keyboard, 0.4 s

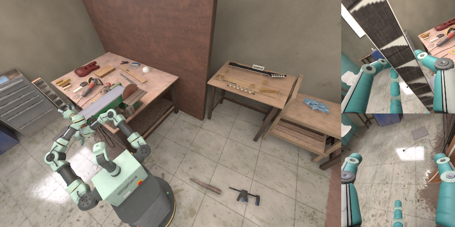R -972 1024 699, -82 55 17, 55 68 48, 142, tips 0 -82 147, 71 41 147, -72 41 147. L -947 746 785, -83 0 55, 55 -1 83, 36, tips 0 43 149, 9 -16 148, -10 -15 148. Base. Camera 2022, -8 75 66, 99 11 0

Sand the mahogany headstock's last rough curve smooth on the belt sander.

R> index 1 1 0 L> x15
